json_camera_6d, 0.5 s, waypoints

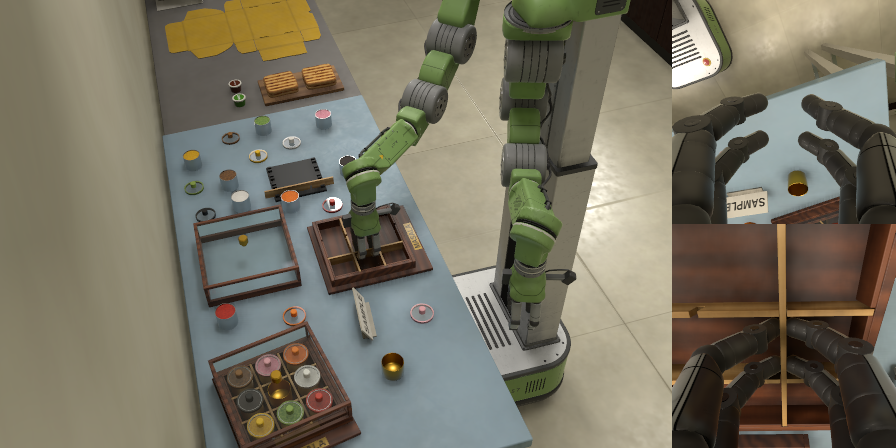R 76 67 1884, 7 71 70, 26 66 -70, 0, tips 19 -8 146, 18 7 146, -18 7 146, -18 -8 146. L 383 189 1532, 7 71 70, -12 70 -70, 27, tips 18 22 147, 18 -21 147, -18 -21 147, -18 21 147. Base. Camera 1408, -7 -71 -70
{"right": {"position": [0.076, 0.067, 1.884], "rotation": [0.964, -0.227, 0.141, 0.259, 0.663, -0.702], "gripper": 0.000, "thumb": [0.019, -0.008, 0.146], "index": [0.018, 0.007, 0.146], "middle": [-0.018, 0.007, 0.146], "ring": [-0.018, -0.008, 0.146]}, "left": {"position": [0.383, 0.189, 1.532], "rotation": [0.991, 0.036, -0.132, -0.120, 0.703, -0.701], "gripper": 0.027, "thumb": [0.018, 0.022, 0.147], "index": [0.018, -0.021, 0.147], "middle": [-0.018, -0.021, 0.147], "ring": [-0.018, 0.021, 0.147]}, "base": [0.000, 0.000, 0.000]}

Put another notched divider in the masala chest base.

{"right": {"position": [0.076, 0.068, 1.886], "rotation": [0.963, -0.228, 0.142, 0.260, 0.663, -0.702], "gripper": 0.014, "thumb": [0.019, -0.016, 0.146], "index": [0.018, 0.016, 0.146], "middle": [-0.018, 0.016, 0.146], "ring": [-0.018, -0.016, 0.146]}, "left": {"position": [0.383, 0.189, 1.532], "rotation": [0.991, 0.036, -0.133, -0.120, 0.703, -0.701], "gripper": 0.027, "thumb": [0.018, 0.022, 0.147], "index": [0.018, -0.022, 0.147], "middle": [-0.018, -0.022, 0.147], "ring": [-0.018, 0.022, 0.147]}, "base": [0.000, 0.000, 0.000]}
